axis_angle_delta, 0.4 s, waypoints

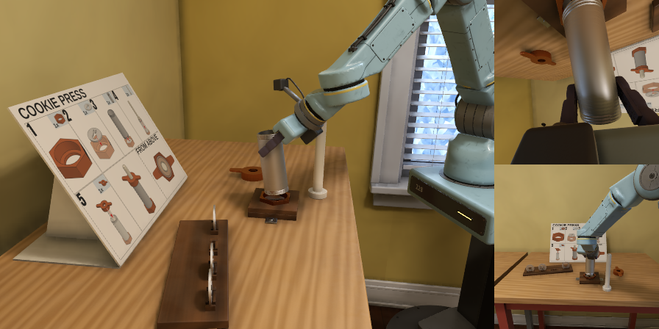R 646 82 997, 50 -49 -71, 69 72 -1, 50. Base. Camera 918 922 1256, -23 -92 -33, -97 24 0

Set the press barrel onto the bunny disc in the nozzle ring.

position: 0.3 -0.1 -0.9; rotation: 0.40 -0.89 0.23 0.1; gripper: 4.1
base: 0.0 0.0 0.0
